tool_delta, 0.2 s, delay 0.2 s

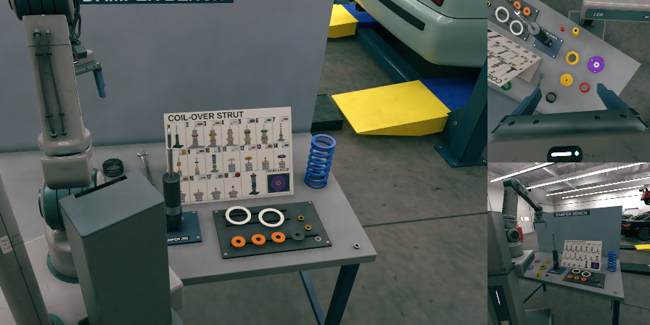R -386 638 1046, 14 98 -14, -70 0 -72, 110. Base. Camera 1053, 4 62 79, 100 -6 0

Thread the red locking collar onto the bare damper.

R451530585504520486476 B500500500
